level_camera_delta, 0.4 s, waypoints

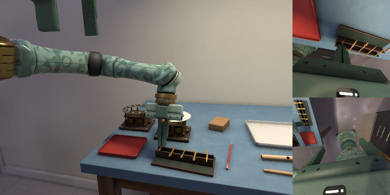R -96 -30 288, 0 100 0, -12 0 -99, 110. L 39 297 579, -12 94 -32, 95 1 -32, 2. Camera 352, -1 25 97, 100 4 0

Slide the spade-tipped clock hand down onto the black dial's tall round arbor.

R500500500 L491440535500500500502
